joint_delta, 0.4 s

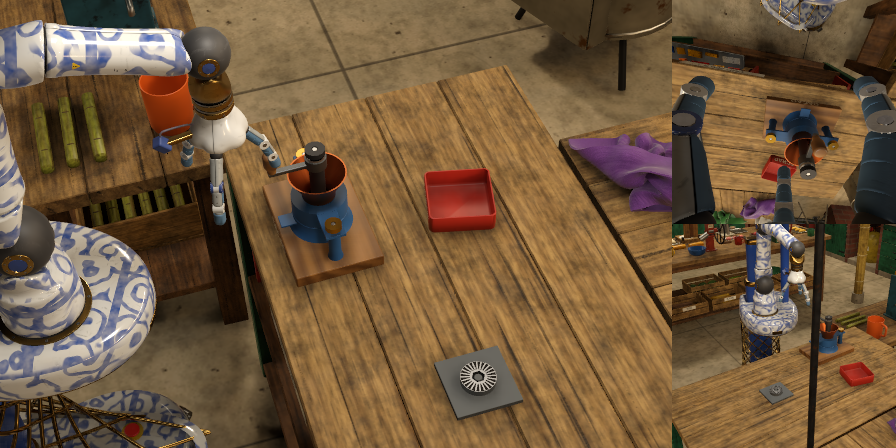R joints -15 -3 3 109 0 75 -72, 381 105 1063, 0 0 -100, 0 100 0, 142, tips 0 -82 147, 71 41 147, -71 41 147. Torso joints 465. Base. Camera 700 -1098 2295, -8 67 -74, 100 7 -5

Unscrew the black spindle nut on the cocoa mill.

R500501500499500500500500 B530486550
